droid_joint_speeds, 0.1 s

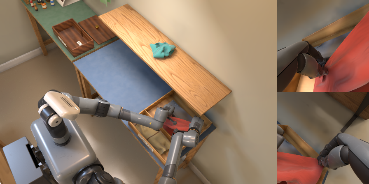R joints 39 40 -46 82 36 -27 26, 740 -137 988, 34 21 -91, 84 37 40, 0, tips 16 43 124, 24 50 124, 6 50 126, -13 47 121. L joints 47 4 -52 49 -1 -67 87, 701 22 878, 9 -2 -100, -89 -46 -7, 0, tips 16 -39 125, 24 -55 126, 6 -52 126, -13 -48 121. Torso joints 759. Base. Camera 42 -456 2259, 36 44 -82, 82 -57 5

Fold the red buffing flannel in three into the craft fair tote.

[0.00, 0.00, 0.00, -0.01, 0.00, 0.00, 0.00, 1.00, 0.000, 0.000, 0.000, 0.000, 0.000, 0.000, 0.000, 0.000, 0.000, 0.000, 0.000, 0.000, -0.07, 0.15, 0.05, 0.31, 0.05, 0.00, -0.27, 1.00, 0.000, 0.000, 0.000, 0.000, 0.000, 0.000, 0.000, 0.000, 0.000, 0.000, 0.000, 0.000, 0.000, 0.000, 0.000, 0.00]
